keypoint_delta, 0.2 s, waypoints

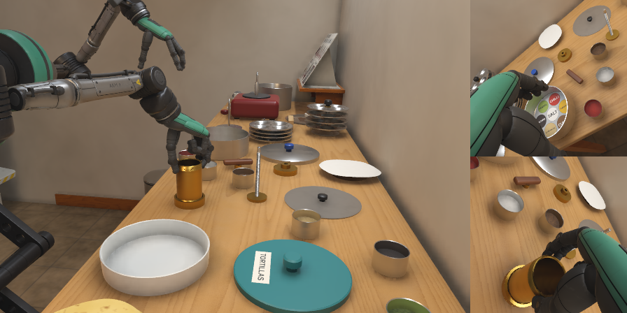R -104 287 807, 0 100 0, 77 0 64, 52, tips 13 14 124, 24 80 125, 6 82 125, -10 40 60, -21 40 54. L -218 89 1109, 0 100 0, -99 0 12, 96, tips 15 12 123, 21 -106 124, 4 -106 125, -13 -107 122, -28 -104 102. Base. Camera 384, 1 31 95, 100 -2 0

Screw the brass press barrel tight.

R500504501498501533499501469t506529494i498485498m500483496r500501497l500501498 L500500500 B500500500
